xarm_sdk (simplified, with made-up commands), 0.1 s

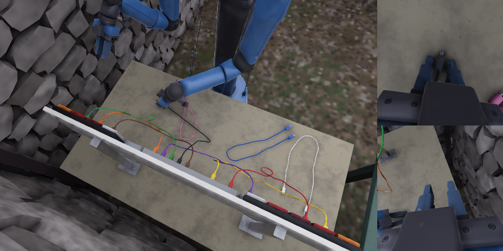R 466 -301 296, 67 0 -74, 0 -100 0, 26. L 416 -85 18, 6 -50 -86, -99 -10 0, 26. Base. Camera 743 393 1042, -27 -26 -93, -59 81 -5
right.set_servo_cartesian([465.6, -300.8, 295.9, 179.8, -42.1, 0.3])
right.set_gripper_position(239)
left.set_servo_cartesian([415.6, -85.3, 18.2, -179.7, -30.2, -84.1])
left.set_gripper_position(239)
base.move(0.0, 0.0, 0.0)

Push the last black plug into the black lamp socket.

right.set_servo_cartesian([465.7, -300.7, 295.9, 179.8, -42.1, 0.3])
left.set_servo_cartesian([415.6, -85.1, 18.4, -179.7, -30.1, -84.1])
left.set_gripper_position(15)
